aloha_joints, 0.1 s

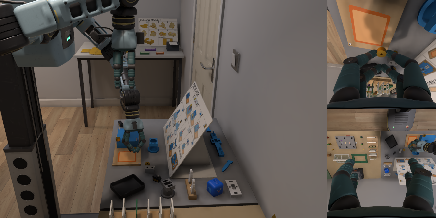R joints 1 96 18 128 -73 101 130, 343 -337 1292, 0 0 -100, 0 100 0, 112, tips 19 -66 131, 19 66 131, -19 66 131, -19 -66 131. L joints 43 14 -94 79 -133 48 87, 356 -67 870, 6 -34 -94, 98 20 -1, 15, tips 19 15 130, 19 -16 131, -19 -5 130, -19 5 130. Torso joints 919. Base. Camera 387 -1146 1572, 7 90 -43, 100 -7 2
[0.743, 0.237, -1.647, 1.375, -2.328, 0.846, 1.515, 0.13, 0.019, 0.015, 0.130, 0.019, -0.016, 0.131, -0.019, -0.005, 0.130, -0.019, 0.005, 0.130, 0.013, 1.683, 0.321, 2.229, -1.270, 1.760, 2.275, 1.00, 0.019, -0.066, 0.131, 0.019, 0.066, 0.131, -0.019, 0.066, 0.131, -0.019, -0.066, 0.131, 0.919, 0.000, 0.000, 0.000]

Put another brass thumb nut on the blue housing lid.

[0.781, 0.466, -1.638, 1.575, -2.270, 0.849, 1.498, 0.00, 0.019, 0.004, 0.126, 0.019, 0.004, 0.122, -0.019, 0.011, 0.120, -0.019, -0.012, 0.120, 0.015, 1.679, 0.320, 2.229, -1.274, 1.763, 2.274, 1.00, 0.019, -0.066, 0.131, 0.019, 0.066, 0.131, -0.019, 0.066, 0.131, -0.019, -0.066, 0.131, 0.919, 0.000, 0.000, 0.000]
